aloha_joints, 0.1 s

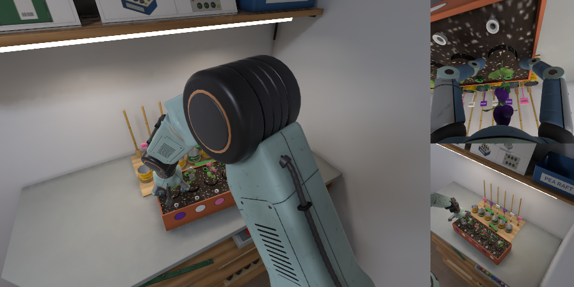R joints -13 27 108 -30 24 -4, 547 78 982, 35 -11 -93, 70 69 19, 68, tips 0 -42 147, 36 21 147, -36 21 147. Torso joints 310. Base. Camera 45 169 1574, 68 -37 -63, -48 -88 0
[-0.224, 0.473, 1.884, -0.531, 0.415, -0.064, 0.48, 0.000, -0.042, 0.147, 0.036, 0.021, 0.147, -0.036, 0.021, 0.147, 0.310, 0.000, 0.000, 0.000]

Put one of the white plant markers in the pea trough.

[-0.225, 0.464, 1.883, -0.520, 0.424, -0.075, 0.48, 0.000, -0.042, 0.147, 0.037, 0.021, 0.147, -0.035, 0.021, 0.147, 0.310, 0.000, 0.000, 0.000]
